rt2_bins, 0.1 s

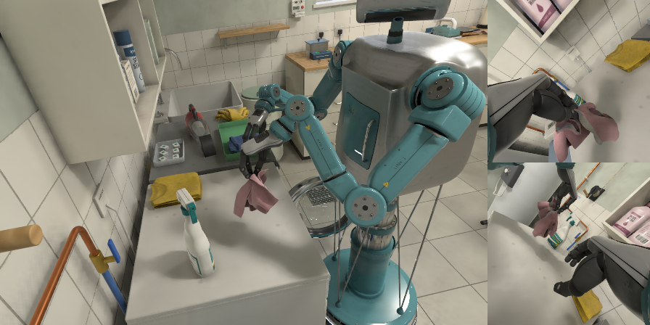R 437 -156 1023, 25 29 -92, 61 69 39, 49, tips 15 15 125, 21 79 126, 4 79 125. L 491 102 1081, 17 1 -98, -98 -4 -17, 0, tips 12 -39 125, 21 -49 125, 4 -51 125. Base. Camera 584 782 1555, -9 -84 -53, -98 17 -10

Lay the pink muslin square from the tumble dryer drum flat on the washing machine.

0 128 130 126 129 127 129 123 128 128 128 128 128 128 128 128 128 129 127 128 128 128 136 255 128 128 128 128 128 128 128 128 128 128 128 128
